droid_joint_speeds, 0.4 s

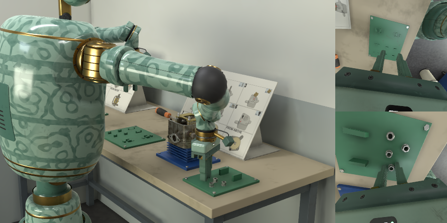R joints 90 68 -115 119 -131 75 -79, 374 -327 21, 1 0 -100, -91 -42 -1, 21. L joints 94 41 -80 123 133 -122 34, 394 149 212, 0 1 -100, -100 0 0, 30. Torso joints 315. Base. Camera -551 -1404 606, 57 78 -26, 81 -58 1

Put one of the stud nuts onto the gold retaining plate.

[0.05, -0.02, -0.06, -0.01, 0.02, -0.02, 0.01, 1.00, 0.00, 0.00, 0.00, 0.00, 0.00, 0.00, 0.00, 0.73, 0.000, 0.000, 0.000, 0.000]
